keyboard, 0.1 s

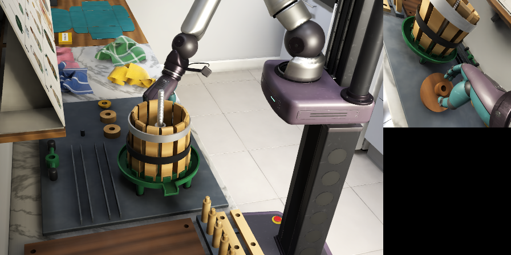R -39 728 1143, 0 100 0, -60 0 -80, 53, tips 15 13 124, 24 80 125, 7 81 126, -10 40 66, -21 39 60. Base. Camera 791, 4 54 84, 100 -7 0

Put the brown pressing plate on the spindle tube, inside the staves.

> f5 x8 thumb 0 1 0 index 0 -3 0 middle 0 -3 0
